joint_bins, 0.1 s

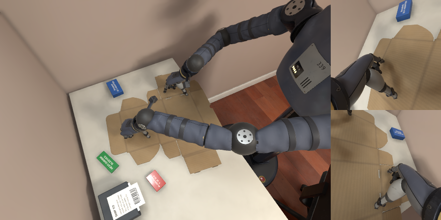R joints 38 34 -51 106 25 -94 69, 526 -176 22, -14 6 -99, 93 -34 -15, 71, tips 15 -12 123, 15 105 124, 6 44 75, -10 40 66, -21 39 60. L joints 72 -1 -77 27 68 -51 4, 728 33 20, -12 5 -99, -91 40 13, 71, tips 15 12 123, 15 -105 124, 6 -43 75, -10 -40 66, -21 -39 60. Torso joints 731. Base. Camera 622 381 776, -4 -52 -85, -100 9 0

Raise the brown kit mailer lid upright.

128 124 127 129 124 121 134 184 128 128 128 129 128 128 128 128 128 128 128 128 128 128 128 128 128 128 128 128 128 128 188 128 128 128 128 128 128 128 128 128 128 128 128 128 128 128 128 128 128 128
